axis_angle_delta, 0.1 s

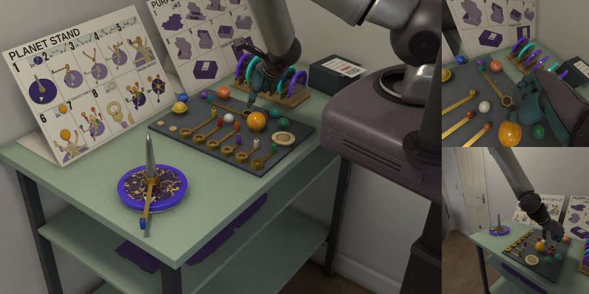R 539 -91 82, 26 20 -94, 61 -79 0, 25, tips 15 19 124, 15 75 126, 6 43 74, -10 40 66, -22 39 59. Base. Camera -308 833 764, 60 -57 -56, -69 -72 0

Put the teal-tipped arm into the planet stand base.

position: 0.5 -1.8 -2.1; rotation: -0.05 0.16 0.99 1.3; gripper: 2.5; thumb: 0.0 0.0 0.0; index: 0.0 0.0 0.0; middle: 0.0 0.0 -0.1; ring: 0.0 0.0 0.0; little: 0.0 0.0 0.0
base: 0.0 0.0 0.0
